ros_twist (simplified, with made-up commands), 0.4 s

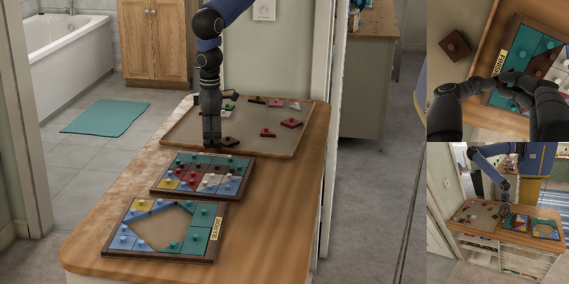R 703 -298 64, 0 0 -100, -21 98 0, 2, tips 0 -15 158, 15 10 159, -15 10 159. Base. Camera 439 1244 777, 15 -90 -42, -99 -16 -2

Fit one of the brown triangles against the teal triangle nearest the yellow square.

twist: {linear: {x: 0.029, y: 0.300, z: 0.002}, angular: {x: -0.01, y: -0.01, z: 0.06}}
gripper: {position: 0.000}
thumb: {thumb_x: 0.000, thumb_y: 0.000, thumb_z: 0.000}
index: {index_x: 0.000, index_y: 0.000, index_z: 0.000}
middle: {middle_x: 0.000, middle_y: 0.000, middle_z: 0.000}
cmd_vel: {linear: {x: 0.000, y: 0.000}, angular: {z: 0.000}}
